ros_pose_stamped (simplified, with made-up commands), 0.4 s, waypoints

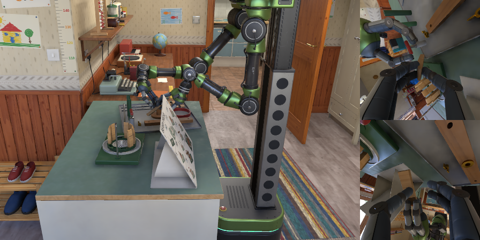R 589 133 149, -48 50 -72, -45 -85 -28, 28, tips 0 -23 144, 12 23 146, -12 22 146. L 542 182 164, 82 -13 -56, -47 39 -79, 2, tips 0 10 144, 12 -10 146, -12 -9 146. Base. Camera 416 1827 790, 1 -92 -39, -100 -2 2
right_pose: {position: {x: 0.5893, y: 0.1329, z: 0.1491}, orientation: {x: -0.911, y: 0.176, z: 0.306, w: 0.214}}
right_gripper: {position: 0.0282}
right_thumb: {thumb_x: 0.0000, thumb_y: -0.0228, thumb_z: 0.1443}
right_index: {index_x: 0.0115, index_y: 0.0225, index_z: 0.1462}
right_middle: {middle_x: -0.0115, middle_y: 0.0225, middle_z: 0.1465}
left_pose: {position: {x: 0.5417, y: 0.1818, z: 0.1637}, orientation: {x: -0.458, y: 0.754, z: -0.306, w: 0.358}}
left_gripper: {position: 0.0025}
left_thumb: {thumb_x: 0.0000, thumb_y: 0.0101, thumb_z: 0.1437}
left_index: {index_x: 0.0115, index_y: -0.0095, index_z: 0.1462}
left_middle: {middle_x: -0.0115, middle_y: -0.0093, middle_z: 0.1465}
base: {forward: 0.0000, left: 0.0000, turn_left: 0.000}

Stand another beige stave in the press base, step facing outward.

right_pose: {position: {x: 0.5791, y: 0.0510, z: 0.1539}, orientation: {x: -0.912, y: 0.274, z: 0.249, w: 0.174}}
right_gripper: {position: 0.0304}
right_thumb: {thumb_x: 0.0000, thumb_y: -0.0236, thumb_z: 0.1449}
right_index: {index_x: 0.0115, index_y: 0.0229, index_z: 0.1462}
right_middle: {middle_x: -0.0115, middle_y: 0.0237, middle_z: 0.1466}
left_pose: {position: {x: 0.5883, y: 0.2263, z: 0.1942}, orientation: {x: -0.680, y: 0.536, z: -0.327, w: 0.379}}
left_gripper: {position: 0.0000}
left_thumb: {thumb_x: 0.0000, thumb_y: -0.0132, thumb_z: 0.1303}
left_index: {index_x: 0.0115, index_y: 0.0108, index_z: 0.1359}
left_middle: {middle_x: -0.0115, middle_y: 0.0122, middle_z: 0.1354}
